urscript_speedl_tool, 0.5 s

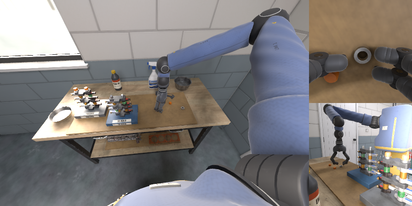R 53 618 549, -1 100 -1, -41 -1 -91, 34, tips 0 -29 158, 15 27 160, -15 27 160. Base. Head -15 45. Camera 655, 0 72 70, 100 0 0

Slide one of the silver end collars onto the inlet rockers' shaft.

speedl(in_tool([0.000, 0.000, 0.051, 0.00, 0.00, 0.00]), a=5)
rq_move(199)
set_thumb([0.000, 0.000, 0.000])
set_index([0.000, 0.000, 0.000])
set_middle([0.000, 0.000, 0.000])
set_base([0.000, 0.000, 0.000])
set_head([0.00, 0.00])
